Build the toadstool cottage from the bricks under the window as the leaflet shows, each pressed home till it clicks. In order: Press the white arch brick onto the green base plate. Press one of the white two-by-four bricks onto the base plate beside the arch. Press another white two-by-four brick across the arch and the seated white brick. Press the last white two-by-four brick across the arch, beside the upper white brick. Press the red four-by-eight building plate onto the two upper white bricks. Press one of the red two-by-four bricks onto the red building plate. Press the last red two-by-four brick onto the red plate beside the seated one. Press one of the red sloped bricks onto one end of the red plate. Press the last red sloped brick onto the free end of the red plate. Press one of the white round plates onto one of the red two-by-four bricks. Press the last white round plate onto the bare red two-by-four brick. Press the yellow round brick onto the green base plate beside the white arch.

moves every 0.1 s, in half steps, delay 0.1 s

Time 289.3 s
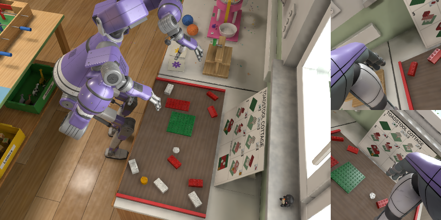C554 R482741437500600500600500499096t515488623i521606624m504606625r487607622e414746412 L533756519500600500400500502096t515512623i521394624m504394625r487393622e509716595

hold
L503494507500502500500
L508486517500506500500
L513482538500514500500
L522486561500522500500
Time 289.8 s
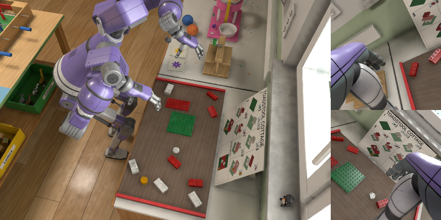C554 R482741437500600500600500499096t515488623i521606624m504606625r487607622e414746412 L535754523500600500400500507096t515512623i521394624m504394625r487393622e508717600

L529490578500528500500
L533494590500532500500
L536498597500534500500e464534599
L538502601500534500500e457534596
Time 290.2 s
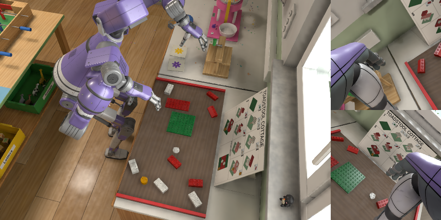C554 R482741437500600500600500499096t515488623i521606624m504606625r487607622e414746412 L542752542500600500405500530096t515512623i521394624m504394625r487393622e502723621

L536506597500534500500
L538506598500536500500
L538508598500536500500
L538510598500536500500
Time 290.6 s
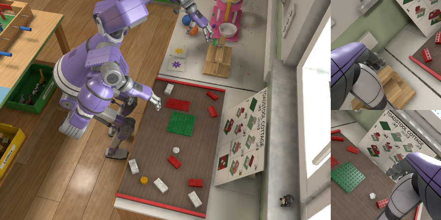C554 R482741437500600500600500499096t515488623i521606624m504606625r487607622e414746412 L550754563500600499416500554096t515512623i521394624m504394625r487393622e493732637

L537514600502536501500
L537516600503536499500e477518528
L536516597501534498500
L535518591500534500500
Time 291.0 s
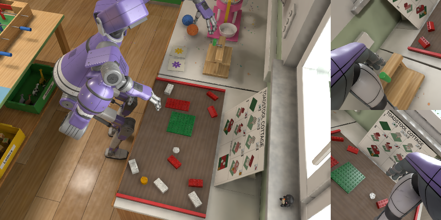C554 R482741437500600500600500499096t515488623i521606624m504606625r487607622e414746412 L557757584500600500432500574096t515512623i521394624m504394625r487393622e488737643

L532522585500532500500
L528522572501526498500
L521524555503520499500
L515524539503514499500
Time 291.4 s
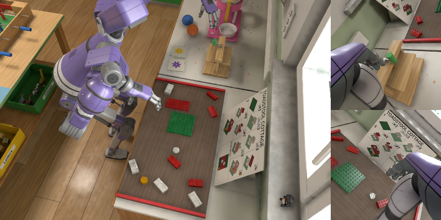C554 R482741437500600500600500499096t515488623i521606624m504606625r487607622e414746412 L563761600500600499448500586096t515512623i521394624m504394625r487393622e489740642

L508520520503508499500
L504508508
hold
L500500500500500500500
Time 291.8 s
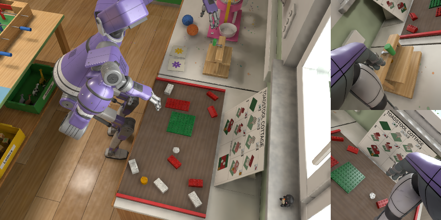C554 R482741437500600500600500499096t515488623i521606624m504606625r487607622e414746412 L565764603500600500451500587096t515512623i521394624m504394625r487393622e489741642

hold
B500499499
B498495497
B496489493
B494483490
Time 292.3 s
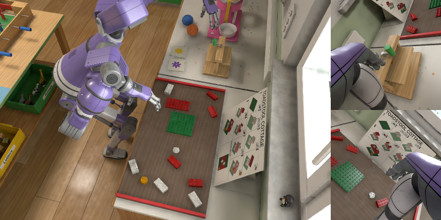C554 R481741435500600499600500498096t515488623i521606624m504606625r487607622e412746410 L564764600500600500452500588096t515512623i521394624m504394625r487393622e489741639

L498498496 B493478487
B491474485
B490470482
B489467480
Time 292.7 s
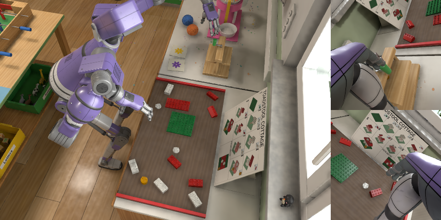C554 R472741421500600499600500493096t515488623i521606624m504606625r487607622e402746400 L563764582500600500456500590096t515512623i521394624m504394625r487393622e490741625

B488465479
B487464478
B487464478
B488465478
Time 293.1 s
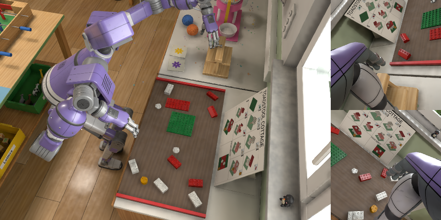C554 R458741402500600500599500487096t515488623i521606624m504606625r487607622e387746385 L560764556500600500462500593096t515512623i521394624m504394625r487393622e490741604

B489466479
B489468481
B489469482
B491473484
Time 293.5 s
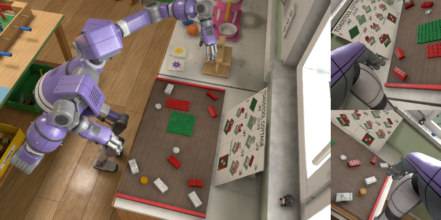C554 R445741385500600500598500481096t515488623i521606624m504606625r487607622e373746373 L555764534500600500468500595096t515512623i521394624m504394625r487393622e488741586

B493478486
B494483489
B496488493
B498494496
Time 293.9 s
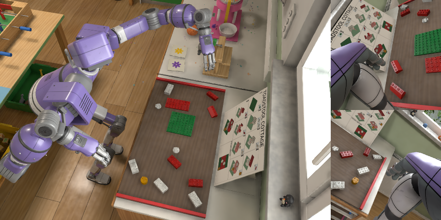C554 R437741376500600500597500477096t515488623i521606624m504606625r487607622e365746367 L552764521500600500471500596096t515512623i521394624m504394625r487393622e487741575

hold
hold
hold
hold
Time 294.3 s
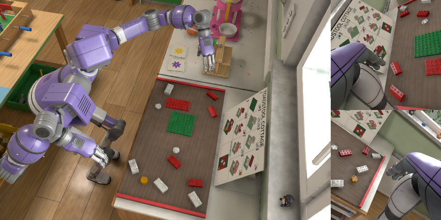C554 R437741376500600500597500477096t515488623i521606624m504606625r487607622e364746367 L552764520500600500471500596096t515512623i521394624m504394625r487393622e487741575

hold
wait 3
R500502500500498500500
R502504501
R503504502502496501500e505506496
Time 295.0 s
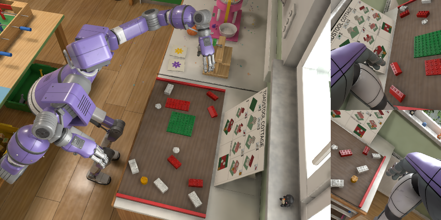C554 R437741376500600500598500478096t515488623i521606624m504606625r487607622e364747367 L552764520500600500471500596096t515512623i521394624m504394625r487393622e487741575

R503506502504494501500e505510496
R506508502504492501500
R508510503503490499500e509512497 Le500498500
R508510506503488499500e514516493 Le500496500
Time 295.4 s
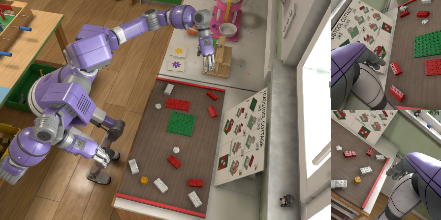C554 R438743377500600502599501484096t515488623i521606624m504606625r487607622e365748366 L552764520500600500471500596096t515512623i521394624m504394625r487393622e487741575

R508512506504486501500e513518495
R510512507504484501500e515514496
R513512509504484501500e516512494
R515512510504482501500e519512493
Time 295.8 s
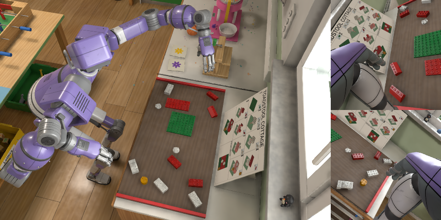C554 R440745379499600505600501495096t515488623i521606624m504606625r487607622e369752365 L552764520500600500471500596096t515512623i521394624m504394625r487393622e487741575

R515514510504480501500e522514493
R517514511504478501500e522514493
R519512515504478501500e523516491
R520512516503476499500e527510492
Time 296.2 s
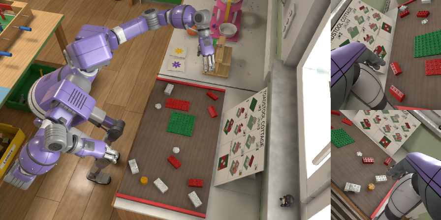C554 R444748381497600508599502511096t515488623i521606624m504606625r487607622e373755363 L552764520500600500471500596096t515512623i521394624m504394625r487393622e487741575

R520512516503474499500e527512492
R522510517503472499500e530510491
R521508519501472498500e527508492
R521508519501472498500e529502493
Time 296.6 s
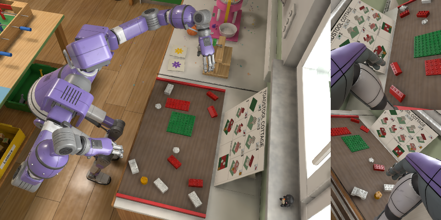C554 R448750385496600509595501531096t515488623i521606624m504606625r487607622e380756361 L552764520500600500471500596096t515512623i521394624m504394625r487393622e487741575

R520508521501472498500e529502493
R520506521498472499500e529498493
R520506521498470499500e529494493
R518504520498470499500e526492494
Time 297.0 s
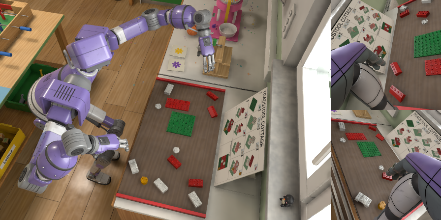C554 R453752390495600507586501551096t515488623i521606624m504606625r487607622e386756360 L552764520500600500471500596096t515512623i521394624m504394625r487393622e487741575

R517504518498472499500e528492495
R517502518496474499500e523490494
R516502516496474499500e521486495
R513502513496474499500e522486496
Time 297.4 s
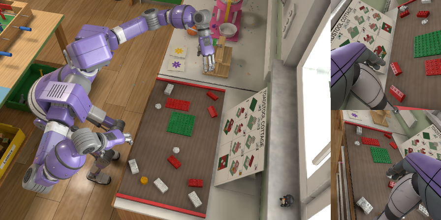C554 R456752393494600503574502567096t515488623i521606624m504606625r487607622e391753358 L552764520500600500471500596096t515512623i521394624m504394625r487393622e487741575

R511502512497476501500e519486496
R509502511498478499500e514488497
R509502508497478498500e511484498
R508502506496480499500e507480497
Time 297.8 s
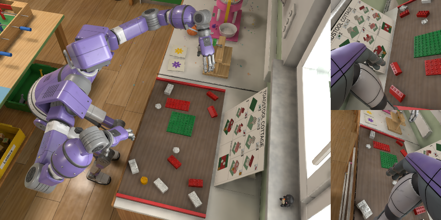C554 R458753395494600500561504579096t515488623i521606624m504606625r487607622e394750358 L552764520500600500471500596096t515512623i521394624m504394625r487393622e487741575

R507502504497482501500e507482497
R503502502498484499500e506486499
R503502499498484499500e501486498
R503502499498486499500e497484501 Le502496501
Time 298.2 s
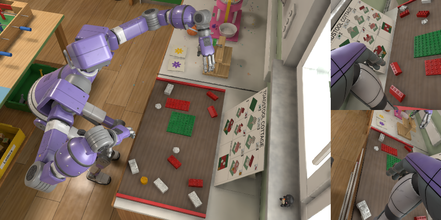C554 R459753396495600497550505587096t515488623i521606624m504606625r487607622e395746358 L552764520500600500471500596096t515512623i521394624m504394625r487393622e487741575

R501504498498488499500e497486498
R501504496498488499500e494488501 Le502500501
R501504496501488498500
R499504494501490498500e494490501 Le502500501
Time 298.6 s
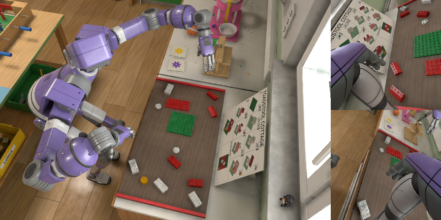C554 R459754395497600496541505591096t515488623i521606624m504606625r487607622e395743358 L552764520500600500471500596096t515512623i521394624m504394625r487393622e487740575

R499504494501492498500
R499502494501492498500e493492500 Le502500501
R499504494503492499500e493492500 Le502500501
R499504494501494498500
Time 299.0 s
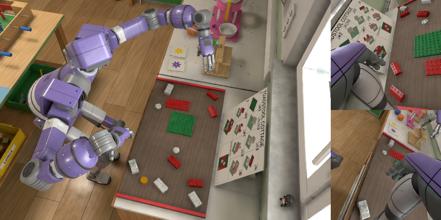C554 R459754394497600497536504593096t515488623i521606624m504606625r487607622e393742358 L552764520500600500471500596096t515512623i521394624m504394625r487393622e487740575

R499504494501494498500
R499504494501494498500
R499504494504496498500
R499502497503496499500
